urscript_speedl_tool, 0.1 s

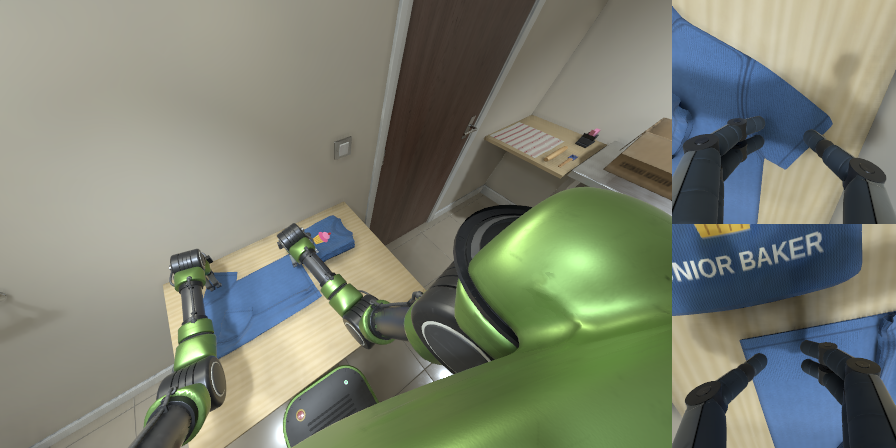R -176 828 484, 1 100 -3, 47 -3 -88, 36, tips 0 -27 146, 12 26 147, -12 26 147. L -483 828 383, 1 100 -3, -58 3 81, 42, tips 0 30 146, 12 -29 147, -12 -29 147. Base. Camera 1737, 0 78 63, 100 0 0

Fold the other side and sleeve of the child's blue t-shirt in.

speedl(in_tool([-0.009, -0.061, 0.026, 0.00, 0.00, 0.00]), a=5) # right
rq_move(182) # right
set_thumb([0.000, 0.000, 0.000]) # right
set_index([0.000, 0.000, 0.000]) # right
set_middle([0.000, 0.000, 0.000]) # right
speedl(in_tool([-0.007, 0.062, 0.033, 0.00, 0.00, 0.00]), a=5) # left
rq_move(170) # left
set_thumb([0.000, 0.000, 0.000]) # left
set_index([0.000, 0.000, 0.000]) # left
set_middle([0.000, 0.000, 0.000]) # left
set_base([0.000, 0.000, 0.00])
